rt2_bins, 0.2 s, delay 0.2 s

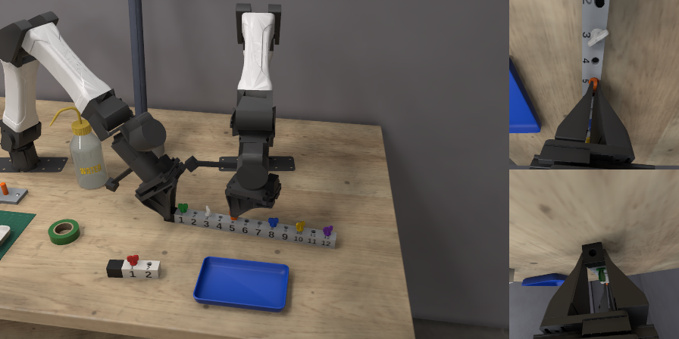R 279 94 20, 15 59 -79, -97 25 0, 25. L 312 242 45, 1 0 -100, -92 38 -1, 5. Camera 1117 256 710, -82 3 -57, 3 100 1

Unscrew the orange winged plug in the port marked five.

0 128 128 128 128 128 128 206 128 128 128 129 128 36 145
